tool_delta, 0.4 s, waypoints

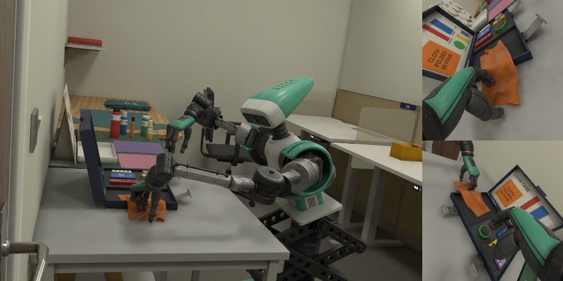R -83 387 1738, -8 99 -11, -64 -14 -75, 44, tips 15 17 124, 24 76 126, 6 77 126, -10 40 66, -21 39 60. L -141 523 1400, -5 99 10, 49 11 -86, 58, tips 14 -10 124, 24 -83 125, 6 -83 125, -10 -41 66, -21 -39 59. Base. Camera 541, 2 19 98, 99 -12 0

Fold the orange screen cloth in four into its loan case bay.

R500501500500500500499t500500500i500499500r500500500l501500499 L500492508492501500499t501500500i500500500m500500500r500500500l500500500 B500500500
